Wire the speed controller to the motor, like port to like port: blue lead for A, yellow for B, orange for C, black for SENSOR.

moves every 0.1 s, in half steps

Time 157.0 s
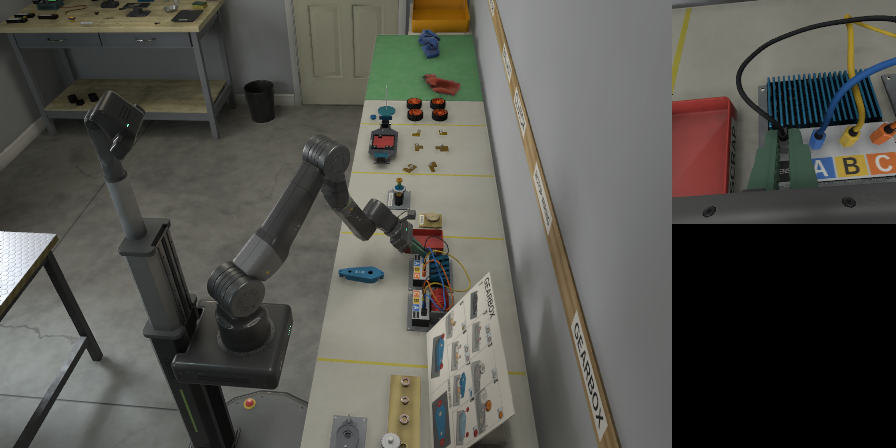C539 R563822603570571490486499401008e487704575

R498528498
R498534498
R498532498
hold
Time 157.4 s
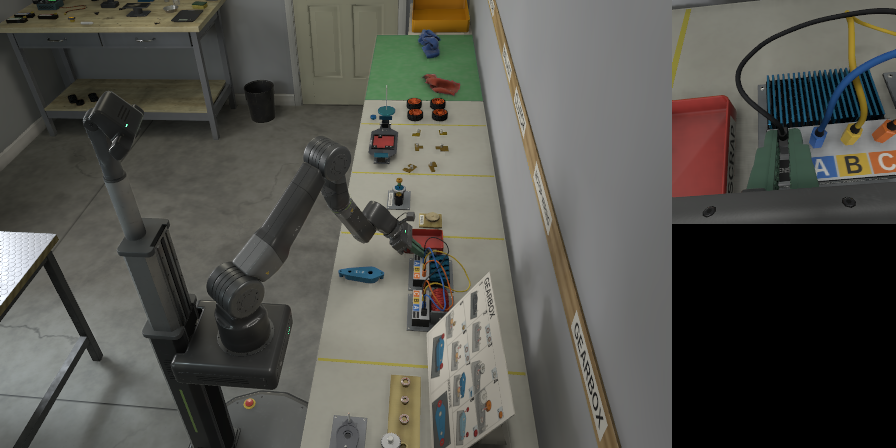C539 R563823603571569490486500401008e488705576

R498532496
hold
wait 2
R498520498
R498510498
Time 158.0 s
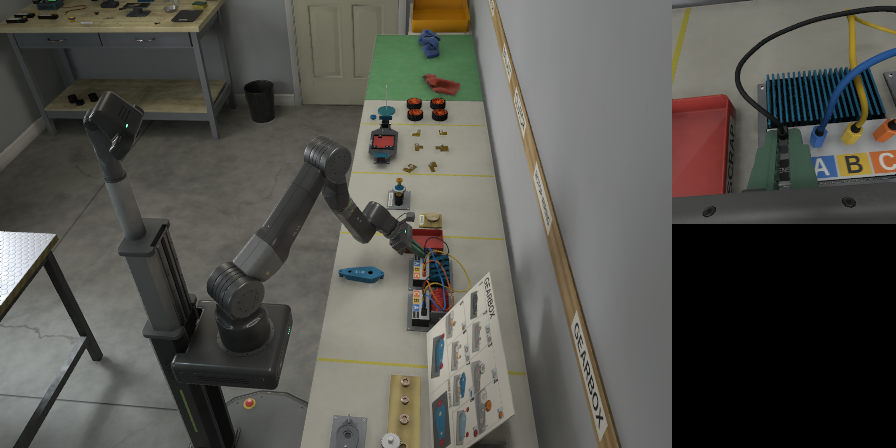C539 R563823603571570490486500401008e488706576

R498504498
R498500498500500504510
R498500498502500504508
hold
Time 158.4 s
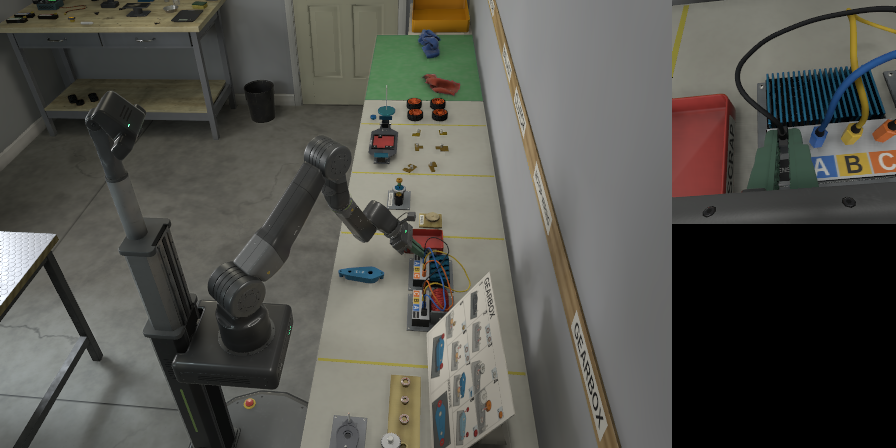C539 R563823603570571490486499401008e487705576

hold
hold
R498498498500500500500
R496494498
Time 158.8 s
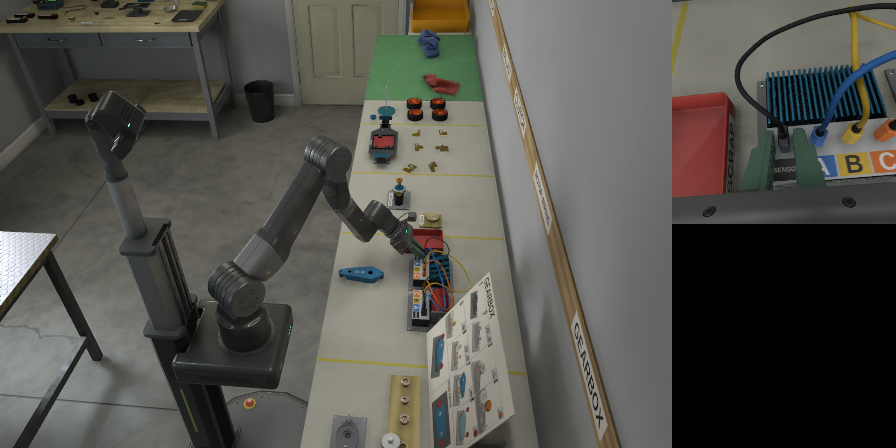C539 R563824603569572490486500401016e487705576

R486482499
R474468502
R464456503
R460446505
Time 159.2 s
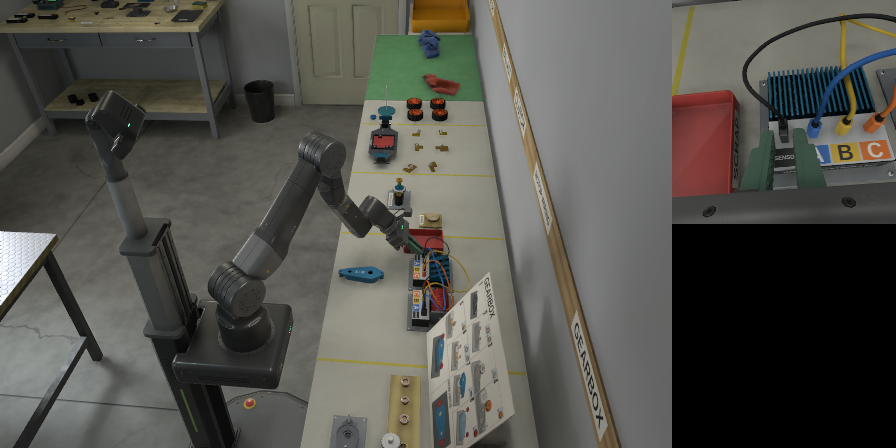C539 R558818603569572490486500401016e483700575

R456432503
R456418503
R468402500
R478396492500500504540
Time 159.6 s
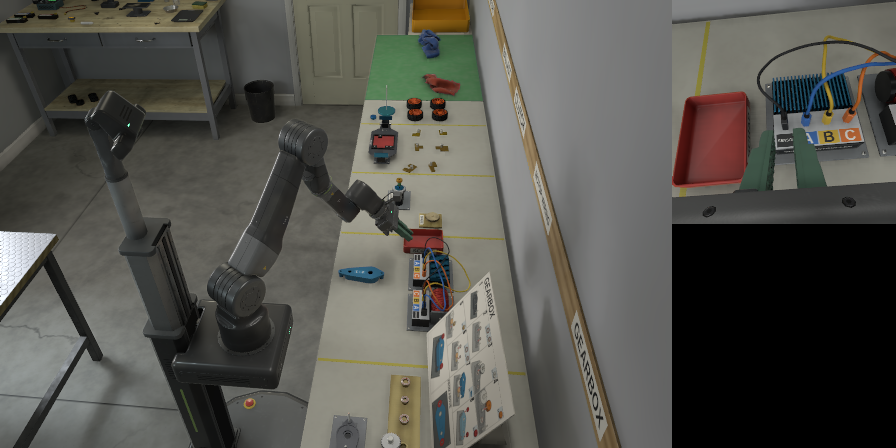C539 R550801604569572490486500401016e471687570

R464416467501500516540
R444444444504500530540
R434466433505500540540
R436480437505500542540
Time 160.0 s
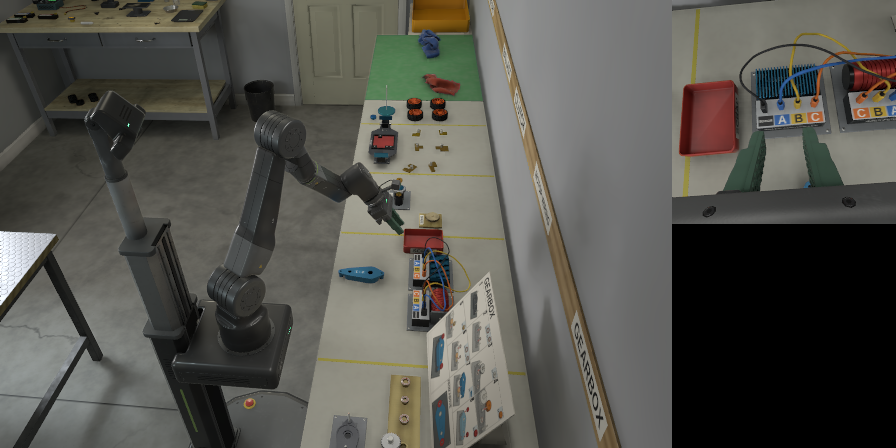C539 R540787595554584492487500401043e458674557

R443486448505500538540
R453490457504502532528
R464492465502502522500
R476494474501500514500
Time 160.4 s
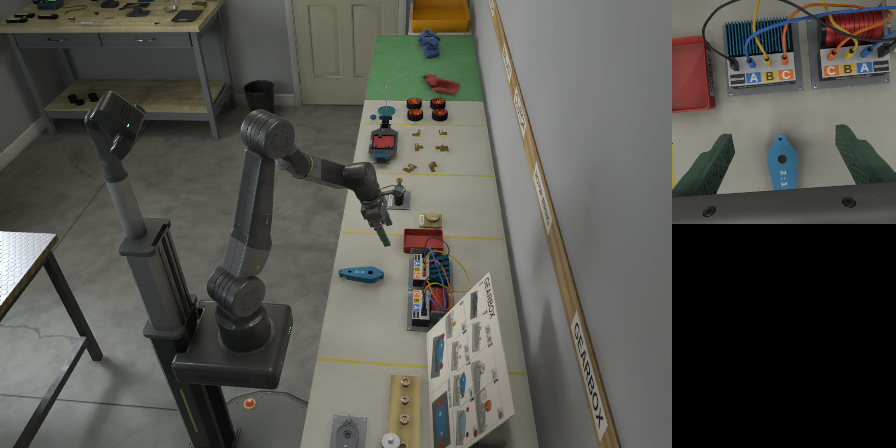C539 R530785586534594496487500401090e453669549

R487496485
hold
hold
hold
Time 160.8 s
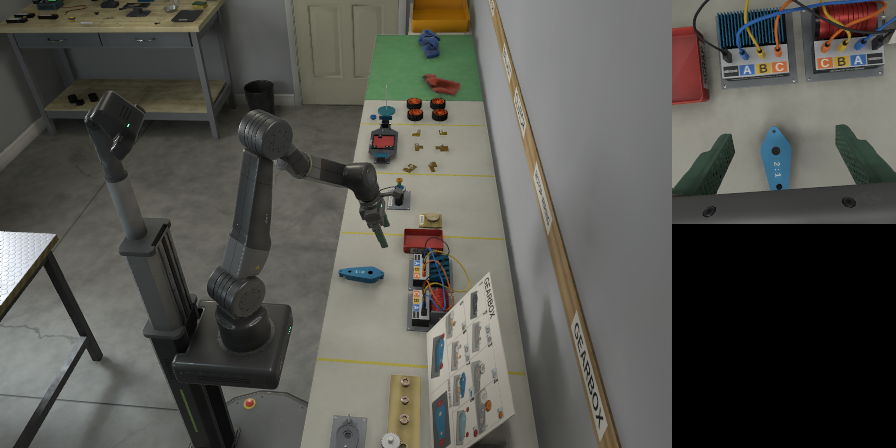C539 R528784584531595496487500401090e452669548

hold
R498498498
hold
hold
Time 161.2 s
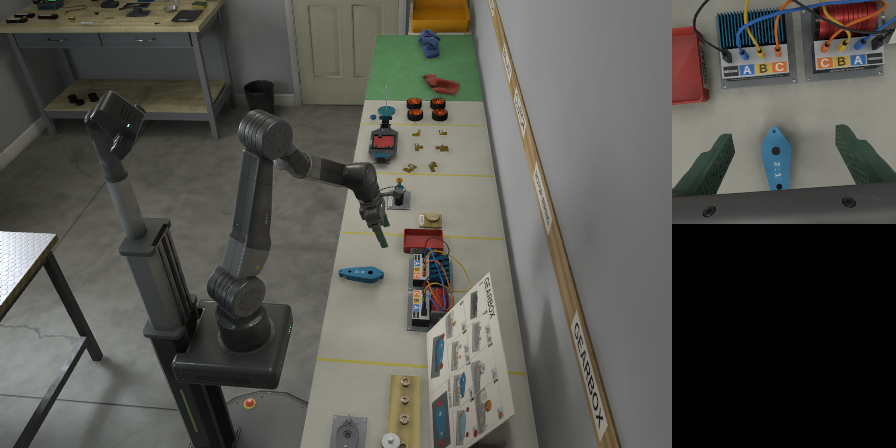C539 R528784584531595496487500401090e452669548

hold
hold
hold
hold
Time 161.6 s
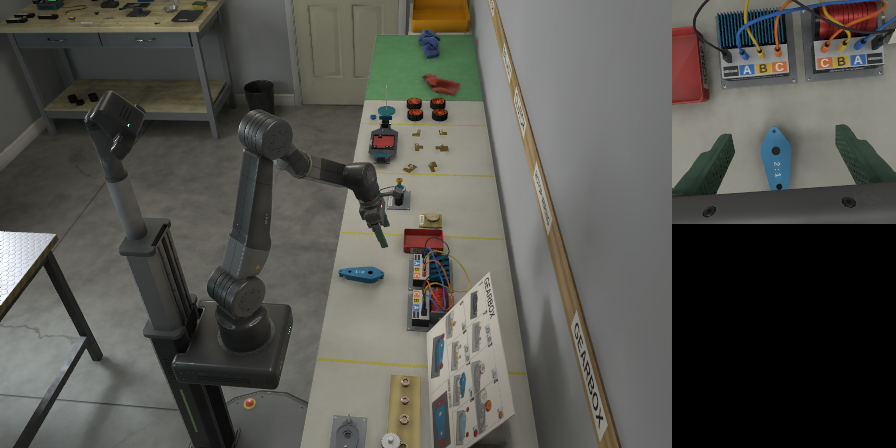C539 R528784584531595496487500401090e452669548

done
